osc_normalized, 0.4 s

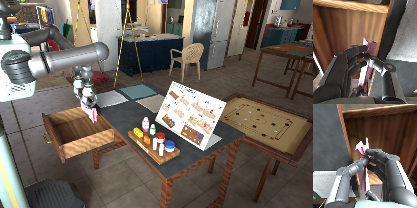R 440 10 894, 0 -2 -100, -100 1 0, 1, tips 0 -1 141, 23 11 144, 0 18 147, -23 10 144. L 438 181 894, 1 0 -100, 100 0 1, 0, tips 0 8 143, 23 -3 143, 0 -10 148, -23 0 145. Base. Camera -5 -1254 1565, 56 70 -45, 79 -61 4

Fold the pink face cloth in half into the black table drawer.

[0.014, -0.001, -0.277, 0.010, 0.005, 0.014, 1.00, 0.000, 0.000, 0.000, 0.000, 0.000, 0.000, 0.000, 0.000, 0.000, 0.000, 0.000, 0.000, 0.015, -0.001, -0.276, 0.000, 0.000, 0.000, 1.00, 0.000, 0.000, 0.000, 0.000, 0.000, 0.000, 0.000, 0.000, 0.000, 0.000, 0.000, 0.000, 0.000, 0.000, 0.000]
